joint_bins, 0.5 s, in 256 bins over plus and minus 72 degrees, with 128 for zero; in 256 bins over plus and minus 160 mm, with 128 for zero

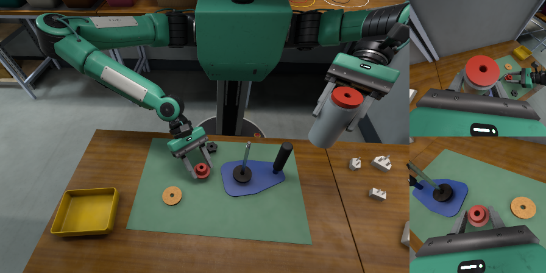R joints 114 45 -124 124 -125 35 59, 581 -108 36, 53 45 -72, 65 -76 0, 51. L joints 130 58 -104 121 87 -49 -142, 587 175 289, 69 -45 -57, -54 -84 0, 58. Torso joints 541. Base. Camera 910 -55 621, -61 -7 -79, -8 100 -3

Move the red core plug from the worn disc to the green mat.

124 128 128 128 123 128 130 161 128 128 128 128 128 128 128 120 128 128 128 128
